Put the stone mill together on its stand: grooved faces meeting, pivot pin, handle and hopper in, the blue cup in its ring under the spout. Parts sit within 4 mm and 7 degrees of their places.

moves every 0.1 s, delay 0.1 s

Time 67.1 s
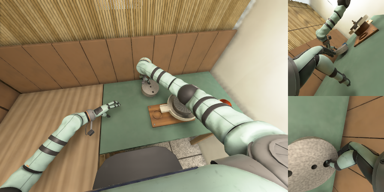C554 R508638384558581510432540562008t526525603i513555605m506538553e547585312 L455638322544582537438558447081t513510603i518411604m503411605e394611228

Rt485526488i506468483
hold
Rt484526488
R500495498
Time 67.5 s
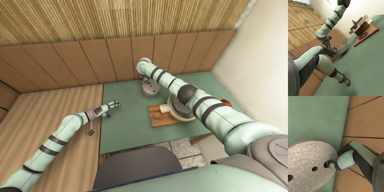C554 R508639384558581510433541562008t524525603i513555605m506538553e547585311 L455638322544582537438558447081t513510603i518411604m503411605e394611227

Rt484526487i506467482
hold
R502492494498499499500
R505487489498496499500t487527487
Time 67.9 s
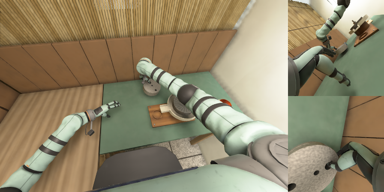C554 R508639384557581510432540562009t519524604i513555605m506538553e547585311 L455638322544582537438558447081t513510603i518411604m503411605e394611227

R510480482498493499500
R515472473498489498500
R519467467498486498500t488528487e539507494
R521463465498485498500e539503494
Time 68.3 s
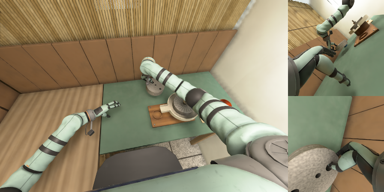C554 R512632377556581516426540554010t516524604i513555605m506538553e559590309 L455638322544582537438558447081t513510603i518411604m503411605e394611227

R521463464497485498500e536499493
R521465464497485497500e534495493
R523466464497484497500e534492493
R524467463497484497500e535490492
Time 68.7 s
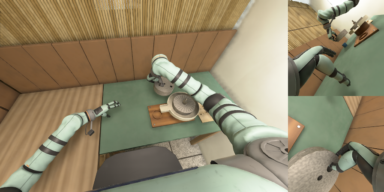C554 R521618362550581530415540535010t513523604i513555605m506538553e577592305 L455638322544582537438558447081t513510603i518411604m503411605e393611228

R524470462498484497500t491528487e535487491
R524474462498484497500e536485490
R526480461498484496500e536486486
R527487460498484496500e536489479
